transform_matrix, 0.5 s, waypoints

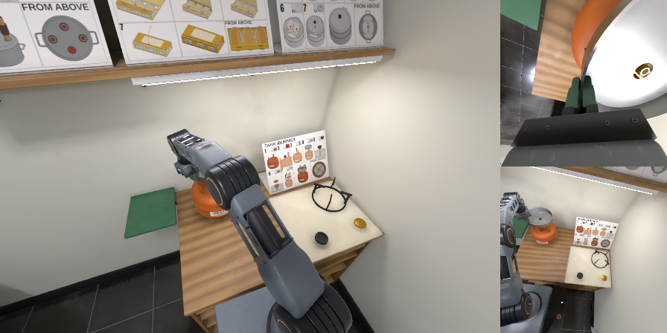R 629 193 291, 6 -6 -100, 62 -78 9, 4. Base. Camera 20 141 842, 72 -23 -66, -31 -95 0
matrix: 0.782 0.621 0.057 0.629 0.623 -0.779 -0.064 0.193 0.005 0.085 -0.996 0.291; gripper: 0.004
base: 0.000 0.000 0.000

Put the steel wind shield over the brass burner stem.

matrix: 0.782 0.620 0.062 0.630 0.623 -0.779 -0.069 0.194 0.006 0.092 -0.996 0.259; gripper: 0.000
